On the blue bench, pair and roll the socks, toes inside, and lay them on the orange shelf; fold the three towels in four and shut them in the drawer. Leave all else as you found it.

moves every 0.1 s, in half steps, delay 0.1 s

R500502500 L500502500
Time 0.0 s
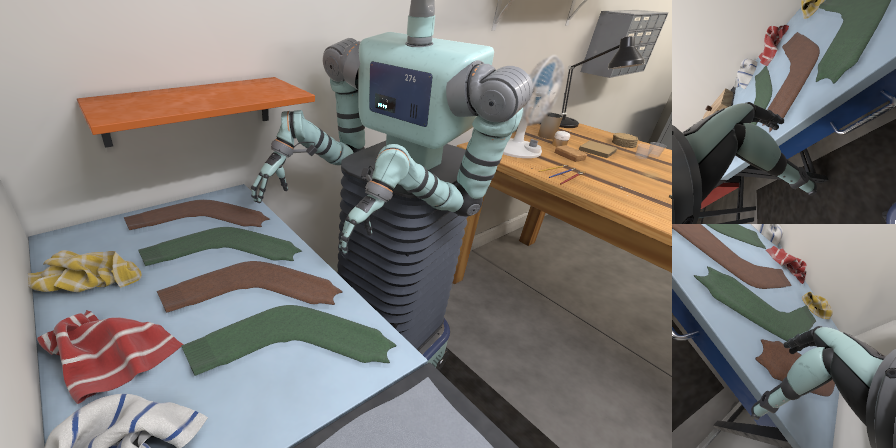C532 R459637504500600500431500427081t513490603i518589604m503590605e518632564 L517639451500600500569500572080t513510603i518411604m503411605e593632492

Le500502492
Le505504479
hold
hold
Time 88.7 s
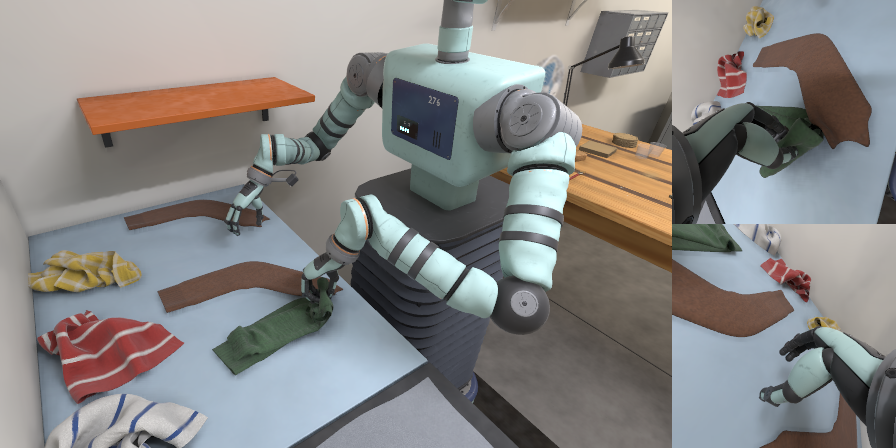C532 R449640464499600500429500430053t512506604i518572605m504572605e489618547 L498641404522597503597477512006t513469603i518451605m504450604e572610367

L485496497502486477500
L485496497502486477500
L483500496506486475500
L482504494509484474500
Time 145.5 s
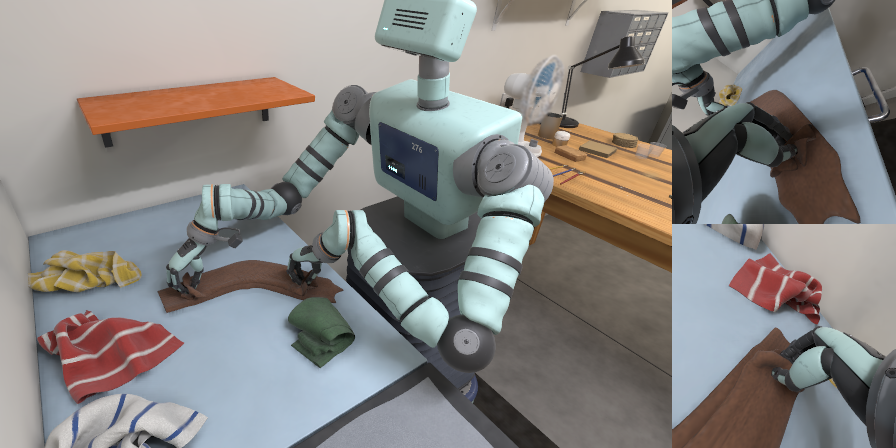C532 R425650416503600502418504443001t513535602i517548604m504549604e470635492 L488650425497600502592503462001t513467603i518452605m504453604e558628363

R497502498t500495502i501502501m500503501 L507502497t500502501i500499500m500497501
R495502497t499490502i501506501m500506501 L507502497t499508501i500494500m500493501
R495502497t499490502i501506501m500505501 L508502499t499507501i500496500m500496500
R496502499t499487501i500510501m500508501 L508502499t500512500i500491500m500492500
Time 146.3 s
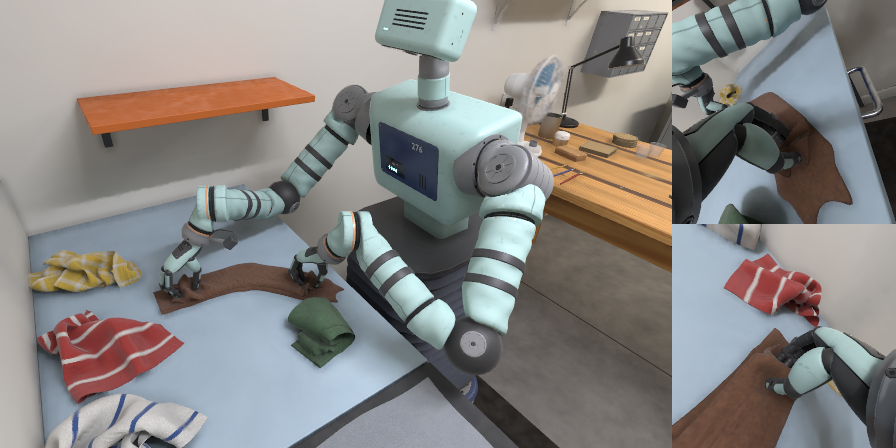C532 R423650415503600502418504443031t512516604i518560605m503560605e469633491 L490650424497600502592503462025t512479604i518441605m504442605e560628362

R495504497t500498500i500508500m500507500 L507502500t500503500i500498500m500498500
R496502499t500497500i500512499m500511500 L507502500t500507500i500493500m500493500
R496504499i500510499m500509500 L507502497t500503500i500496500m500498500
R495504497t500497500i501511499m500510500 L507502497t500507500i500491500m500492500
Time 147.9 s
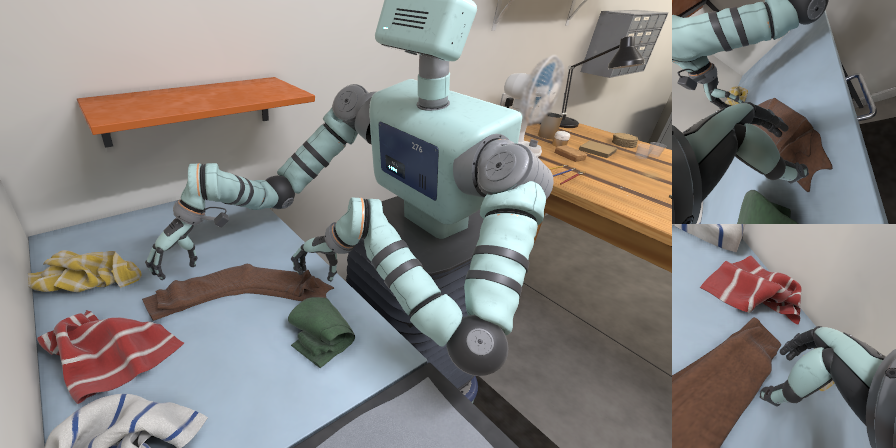C532 R418640425503600501418503443054t512507604i518573605m503574605e465631495 L494641423497600501592503462053t512494604i518428605m503428605e559623358

R491486555 L504492501
R496490534
L502500501
hold
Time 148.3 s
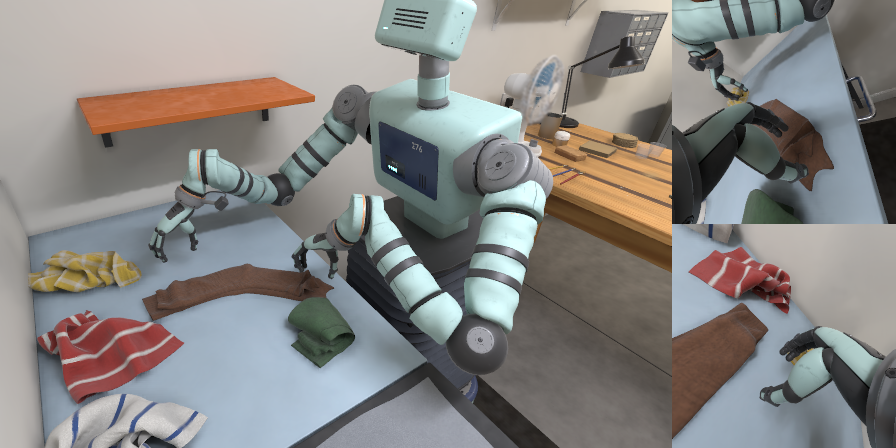C532 R416638432503600502418504443053t512507604i518572605m503572605e465632500 L494640423497600502592503462053t512494604i518428605m503428605e559622357

hold
L498510499500496503500t500499500m500501500
L497518498500490503500t500498500i500501500m500502500
L497520498500488503500t501495500i500503500m500501500
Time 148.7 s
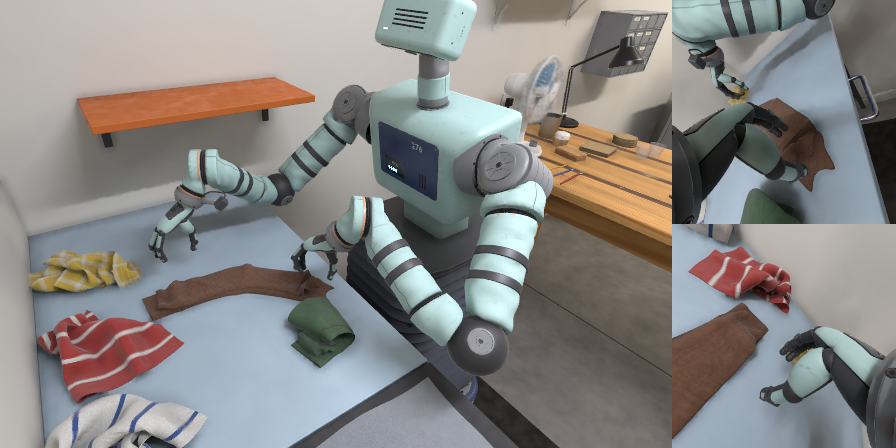C532 R416638432503600502418504443053t512507604i518572605m503572605e465632499 L493642422496600502594504465052t512493604i518428605m503428605e560624358

L497520498500488503500t500498500i500502500m500502500
L497520498500488503500
L497520498500488503500
L498518499
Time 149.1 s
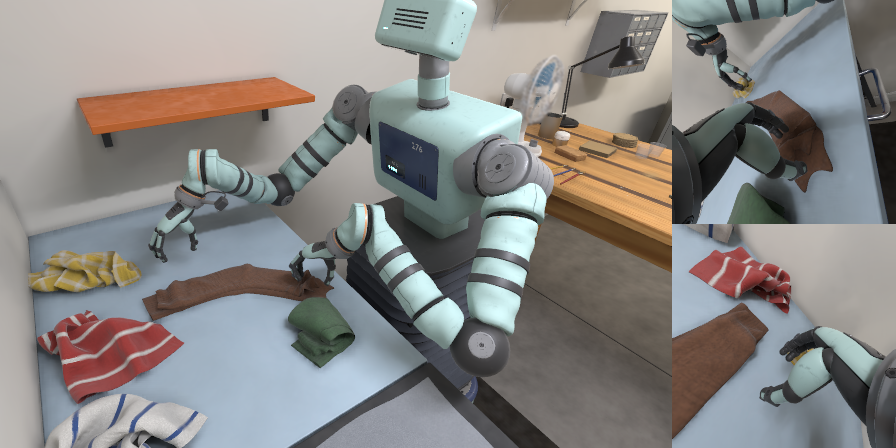C532 R416638432503600502418504443053t512507604i518572605m503572605e465632499 L492646421494600502596506474048t513491604i518430605m503430605e562628360

L499516502
L500516503
L502516501
L503516500
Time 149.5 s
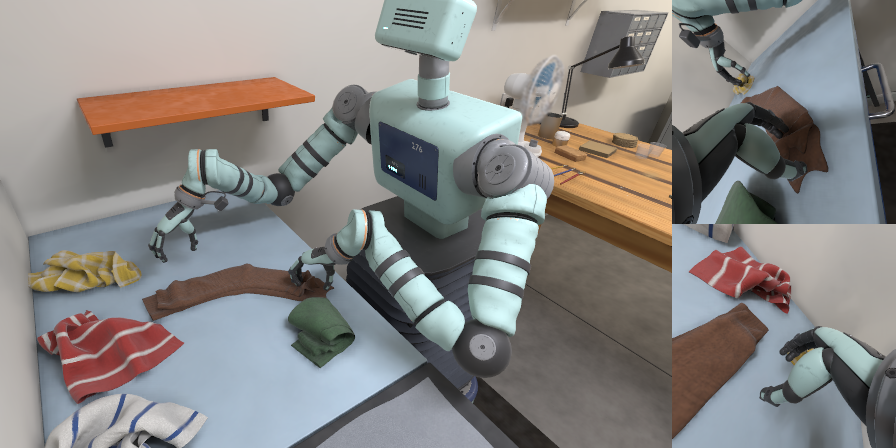C532 R416638432503600502418504443053t512507604i518572605m503572605e465632499 L492649421494600502597506475048t513491604i518430605m503430605e564629361

L502516501t500498500i500503500m500503500
Lt500496500m500501500
L499506502t500498500i500502500m500502500
L496506502t500498500
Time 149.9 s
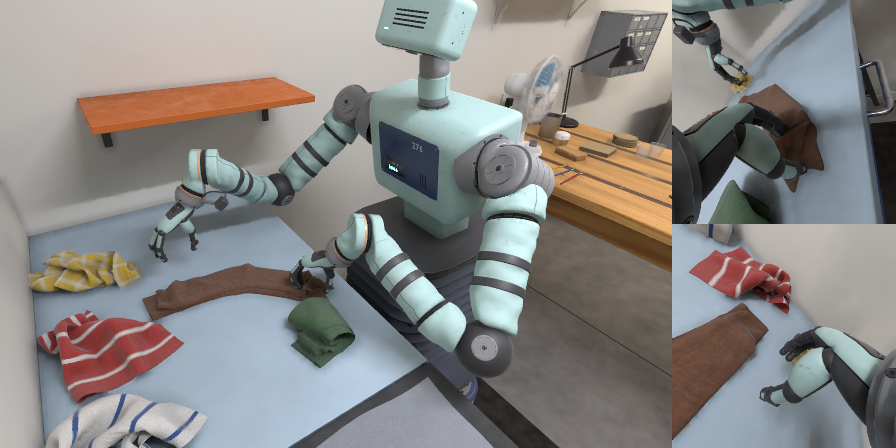C532 R416638432503600502418504443053t512507604i518572605m503572605e465632499 L492651422494600502597506475045t512490604i517432605m503432605e564630362

L496506502t501494500i500504500m500502500
L497506500t500495500i500505500m500504500
L497506500t500495500i500505500m500505500
L496506502t500496500i500505500
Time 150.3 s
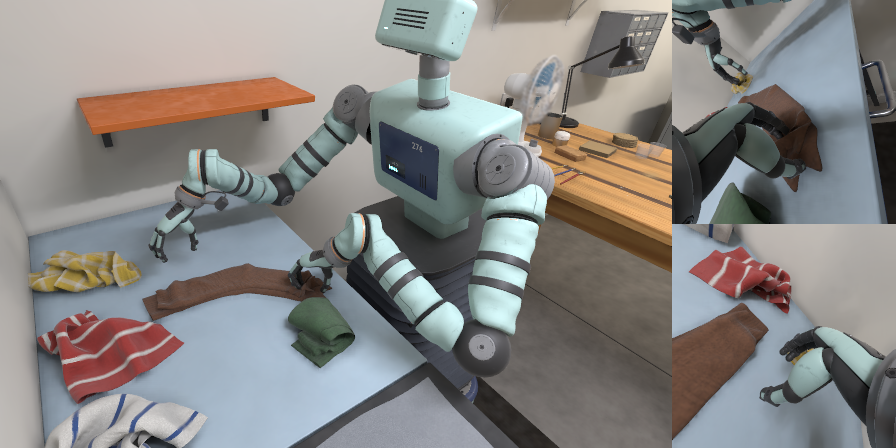C532 R416638432503600502418504443053t512507604i518572605m503572605e465632499 L491651422494600502597506475038t512487604i517436605m504436605e564630362

Lt500496500i500505500m500504500
L497504500t501496500i500504500m500504500
L497504500t501494500i500505500m500504500
L496504502t500496500i500505500m500504500
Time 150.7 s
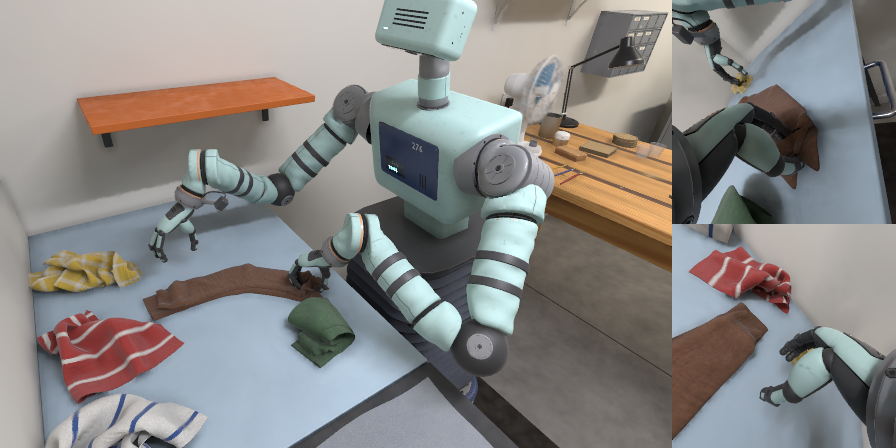C532 R416638432503600502418504443053t512507604i518572605m503572605e465632499 L490651422494600502597506475029t513483604i517441605m504441605e563630362

Lt500494500i500505500m500504500
L499504502t500497501i500505500m500504501
L499504502t500495501i500505500m500504501
L499506502i500505500m500504500
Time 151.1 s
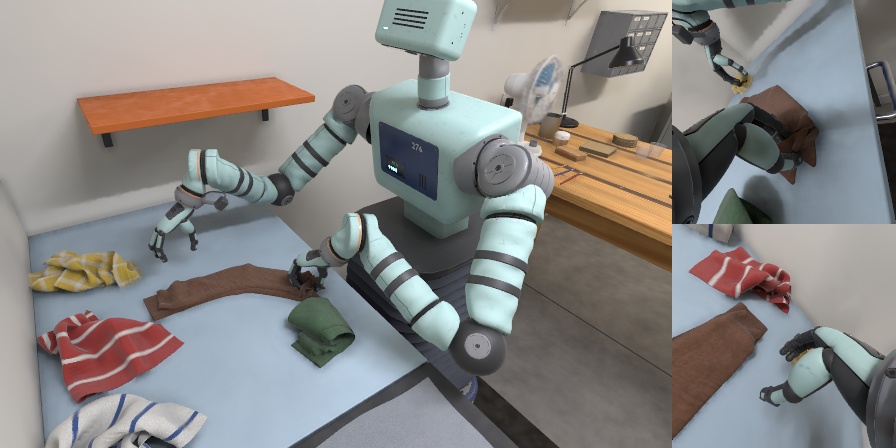C532 R416638432503600502418504443053t512507604i518572605m503572605e465632499 L489650422494600502597507475019t513478605i517447606m504446605e562630363

L496506502t500495500i500506500m500505500
Lt500494500m500505500
L499506502t500493499i500506499m500505500
L499506502t500494499i500506499m500505500
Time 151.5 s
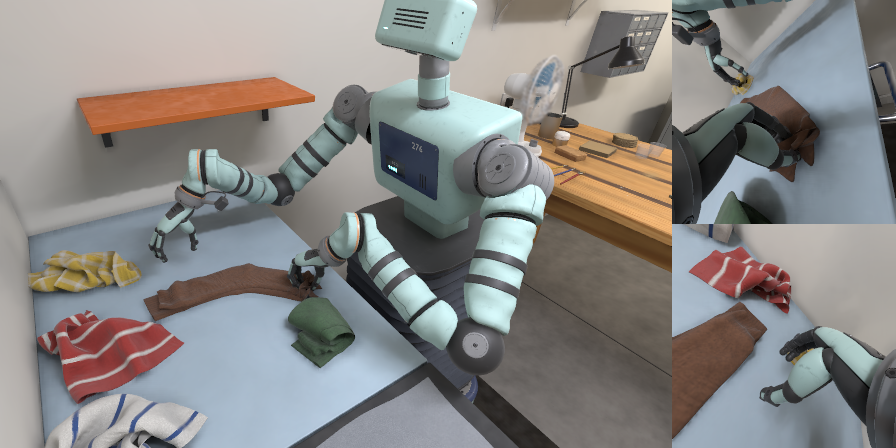C532 R416638432503600502418504443053t512507604i518572605m503572605e465632499 L488650422494600502597507475010t512473605i518451606m504451605e561630363

L499506502t500494500i500506500m500505500
Lt501494500i500505500m500505500
Lt501493499i500506499m500505500
Lt501497499i500503499m500506500
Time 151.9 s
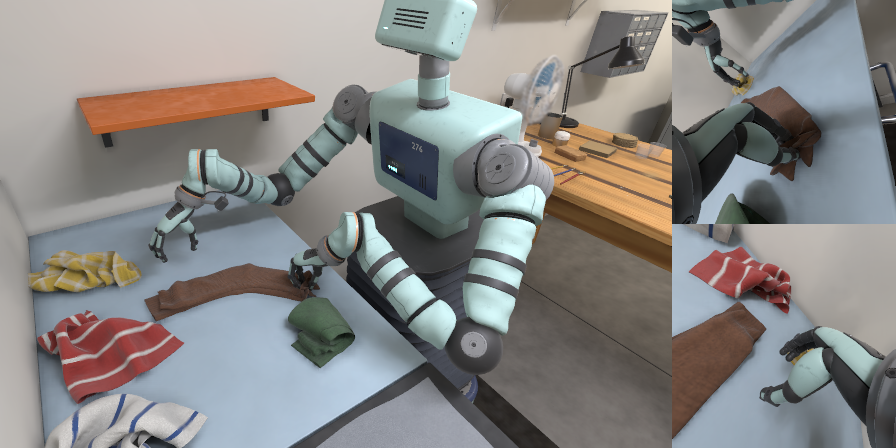C532 R416638432503600502418504443053t512507604i518572605m503572605e465632499 L488650423493600502597507475005t512472606i518455606m503455606e561630363

Lt501493498i500504499m500501499
Lt501487497i499507498m500502499
Lt502482494i499510496m500503497
Lt502479493i499512495m500504498
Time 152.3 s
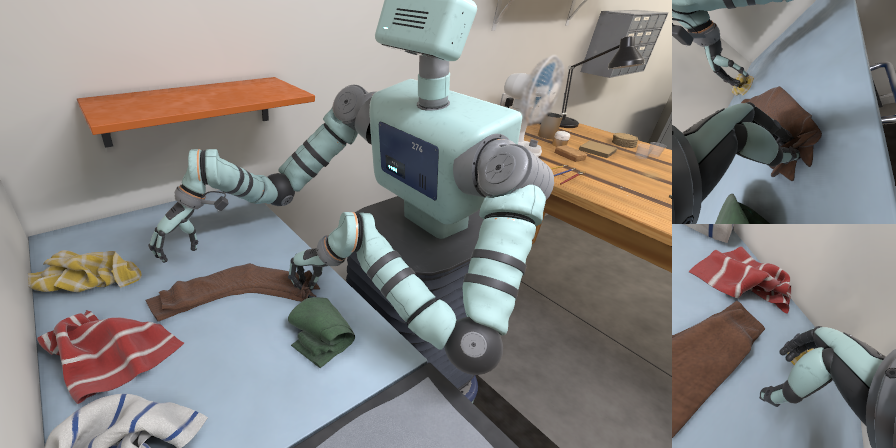C532 R416638432503600502418504443053t512507604i518572605m503572605e465632499 L488650423493600502597507475004t512472606i518456606m503456605e561630363

hold
Lm501505498
hold
L502506501500500500500
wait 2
R492506519498500503500 L502498501498500496500
R485510536497500508500 L500488500497500493500
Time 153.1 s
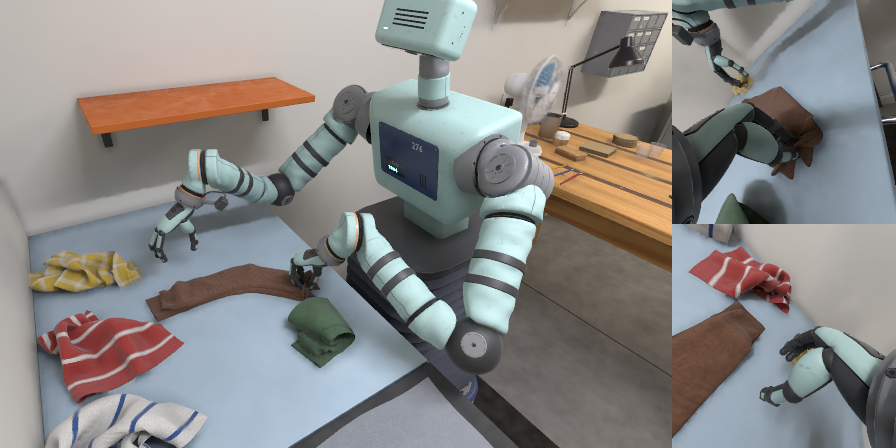C532 R416638433503600502418503443053t512507604i518572605m503572605e465633501 L488650422494600502597507475003t512472606i519456606m504456605e560630363

R482512543495500507500 L499482502499500492500
R482512543495500507500 L500480503498500489500
R480512545495500507500 L496482502496500482500
R479512547495500507500 L490484503495500477500
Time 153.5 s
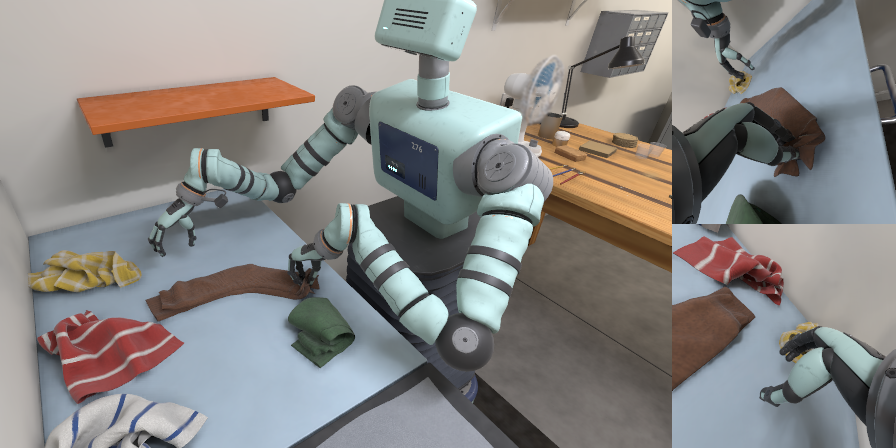C532 R411640442498600498418497443053t512507604i518572605m503572605e466635511 L488646423502600500597498475003t512472606i519456606m504456605e553625362

R478512548497500505500 L488486504493500475500
R478510548497500505500 L489486505493500475500
R479510547497500505500 L489486505494500474500
R481510548497500505500 L488488504492500473500e447458512
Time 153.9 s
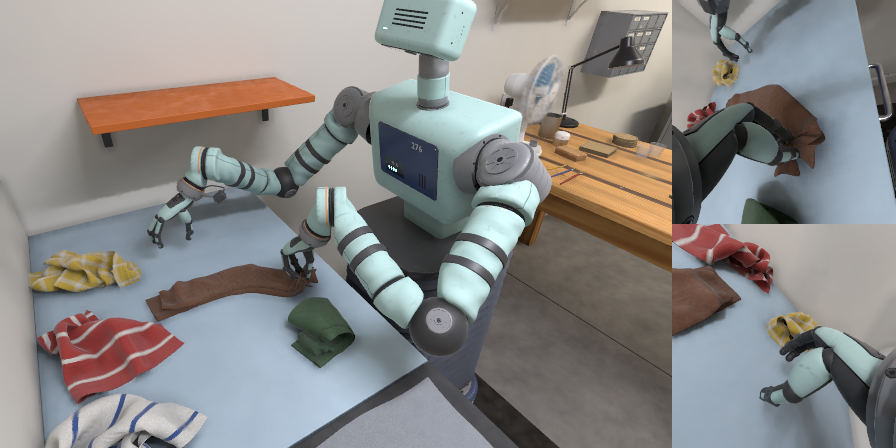C532 R406642452494600495418492443053t512507604i518572605m503572605e467635521 L485643423521598495595478476003t512472606i519456606m504456605e540615363

R483508544499500504500 L484494506491502471500
R485504538499500504500 L479500505492500470500
R487502535498500503500 L477502505492500470500
R487502535 L477504508492500470500
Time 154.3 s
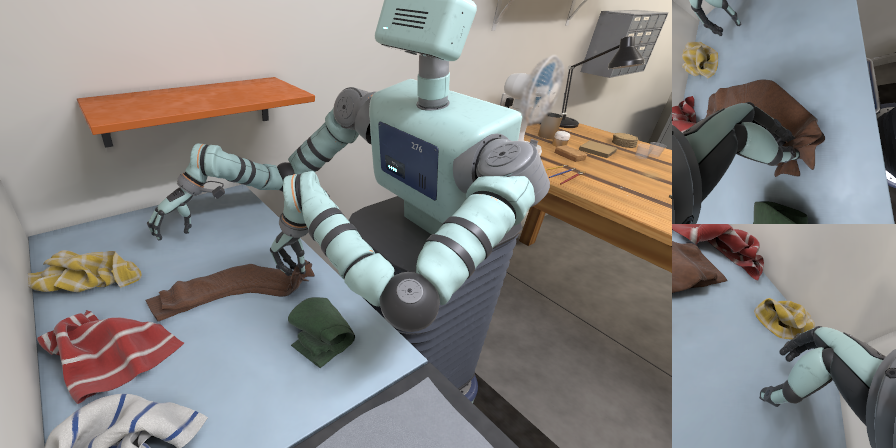C532 R402643461491599494418489443053t512507604i518572605m503572605e469635528 L482641424543590489587456478003t512472606i519457606m504456605e528606368

R488504534499500502500 L477504508493500468500
R488504534498502503500 L477504505492500470500
R491502526 L479508505493500475500
R494500518 L482514504493500478500
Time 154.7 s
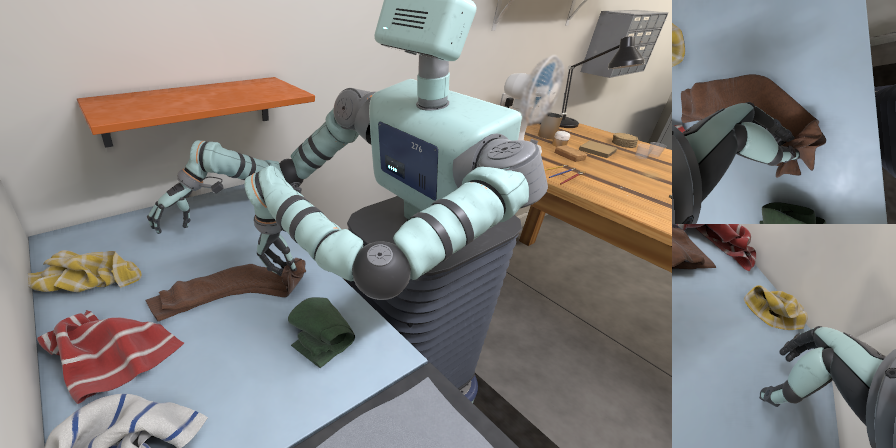C532 R399644469489599492418486444053t512507604i518572605m503572605e470635533 L477642425563576484573435481002t512472606i519457606m504456605e519599378

R498500513 L484516506495500479500
R498502513 L484518506495500479500
R497500515 L482518504494500481500
R496500512 L482518504494500481500
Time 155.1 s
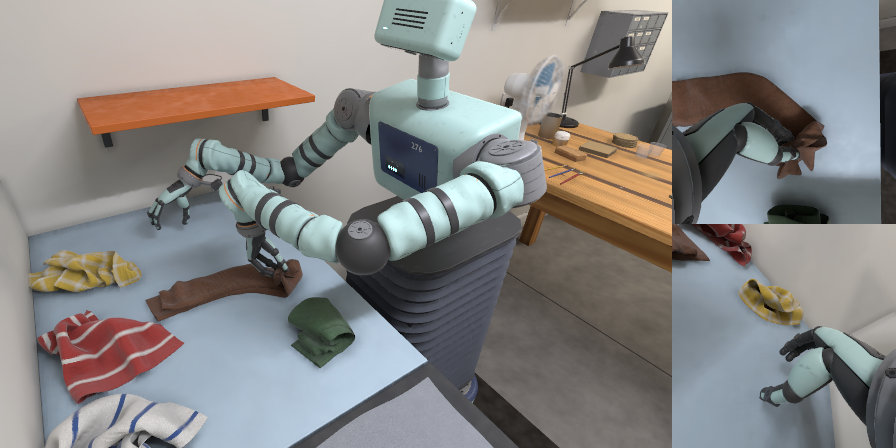C532 R397644472489599492418486444053t512507604i518572605m503572605e470634535 L473645426575563481561422484002t512472606i519457606m504456605e513596389

R500500507
hold
R503500500
L503502500
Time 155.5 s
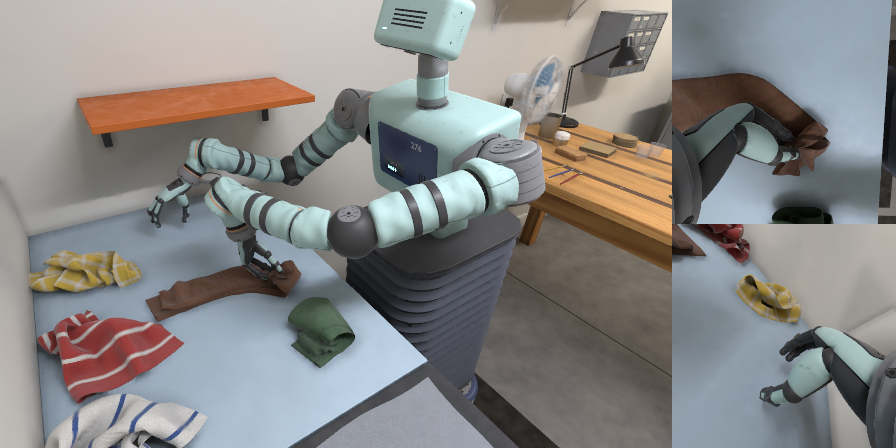C532 R397644474489599492418486444053t512507604i518572605m503572605e470634535 L471646427579557480555418485002t512472606i519457606m504456605e511596393

L502502501500500500500
hold
hold
L498504499
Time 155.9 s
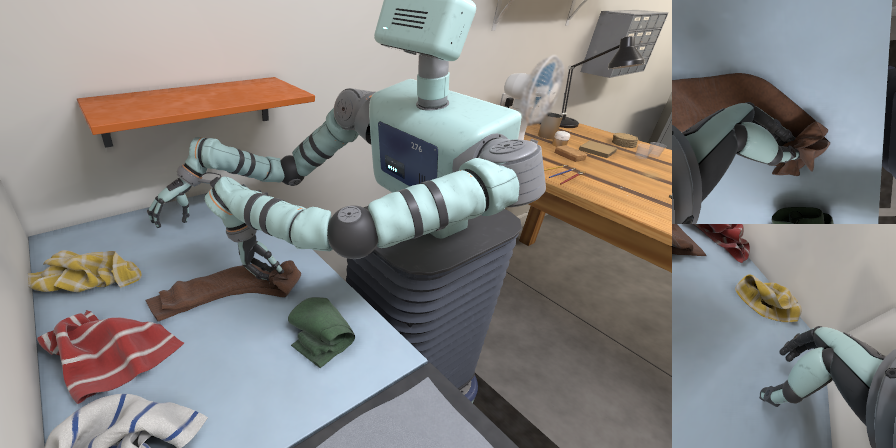C532 R397644474489599492418486444053t512507604i518572605m503572605e470634535 L471646427580557480555418485002t512472606i519457606m504456605e511596393

L494508501i498510496
L496506502t502484495i498507497m500502498
L499500502t501491498i499501499m499499500
L500498500t501499499i500493500m499494500
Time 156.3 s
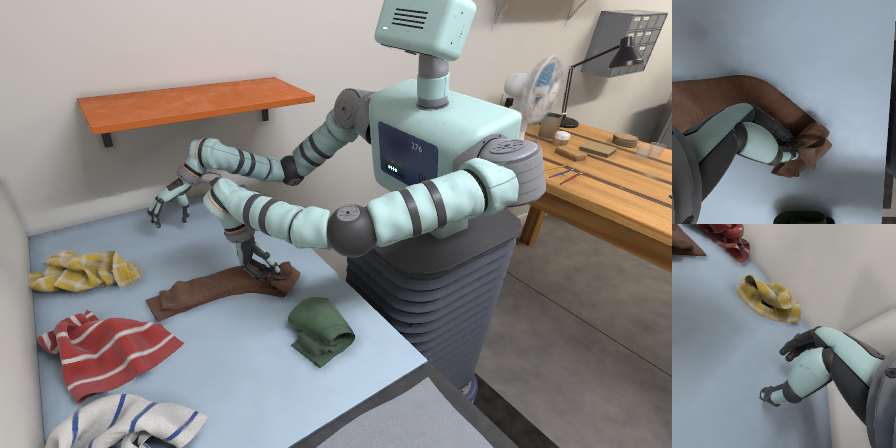C532 R397644474489599492418486444053t512507604i518572605m503572605e470634535 L470647427580557480555418485003t512472606i518456606m504456605e511596395

Lt501497499i500497500m500497501
L501500498t501502499i500492499m500493500
L500498500t501500499i500497499m500498500
Lt501506499i500492499m500494500
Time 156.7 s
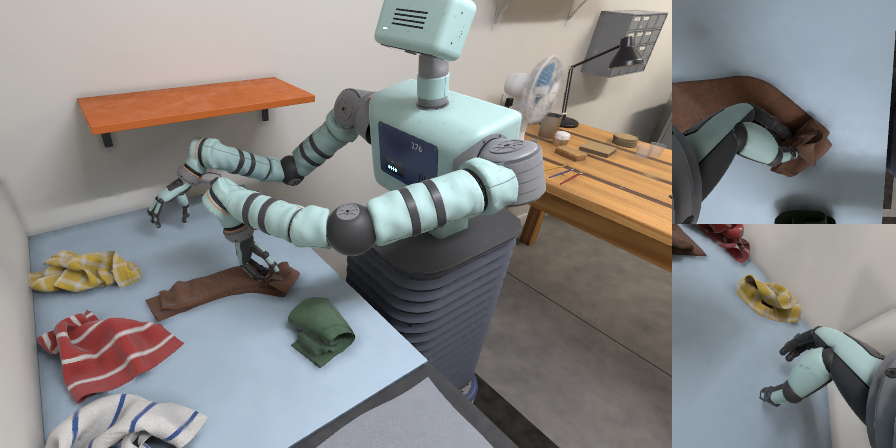C532 R397644474489599492418486444053t512507604i518572605m503572605e470634535 L469647427580557480555418486009t512471605i518450605m503450605e510596396

L500498500i500496500
L490498503t500504500
L482498504
L479496505
